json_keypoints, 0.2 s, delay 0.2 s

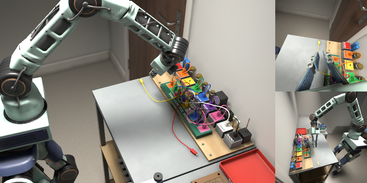R 552 88 149, -3 60 -80, 88 39 26, 17. Base. Camera 159 -909 1009, 22 71 -67, 95 -30 0
{"arm": {"points": [555.0, 16.4, 245.3, 535.5, 81.1, 144.4, 568.0, 95.5, 154.1]}, "base": [0.0, 0.0, 0.000]}

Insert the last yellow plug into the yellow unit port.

{"arm": {"points": [539.4, 51.3, 193.3, 515.8, 135.8, 109.3, 551.7, 142.6, 114.2]}}
